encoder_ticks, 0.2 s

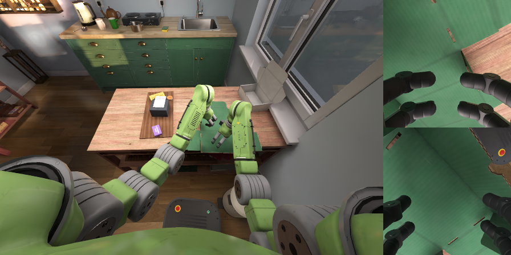R joints -4 -15 69 55 134 142 -10, 492 -130 860, -2 15 -99, -79 61 11, 83, tips 18 -50 146, 18 50 147, -18 50 147, -18 -50 147. L joints -24 22 29 67 132 134 38, 586 -32 896, 17 -11 -98, 45 89 -2, 24, tips 18 21 131, 18 -20 131, -18 -20 130, -18 20 131. Torso joints 683. Base. Camera 105 6 1519, 57 5 -82, 9 -100 0
1999,1882,2838,2674,3568,3666,1930,83,18,-50,146,18,50,147,-18,50,147,-18,-50,147,1780,2301,2373,2805,3548,3578,2479,24,18,21,131,18,-20,131,-18,-20,130,-18,20,131,683,0,0,2048

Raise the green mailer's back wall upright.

1994,1917,2793,2700,3569,3643,2053,83,18,-49,146,18,50,147,-18,50,147,-18,-50,147,1796,2364,2312,2770,3577,3515,2607,24,18,21,130,18,-20,131,-18,-20,130,-18,20,131,683,0,0,2048
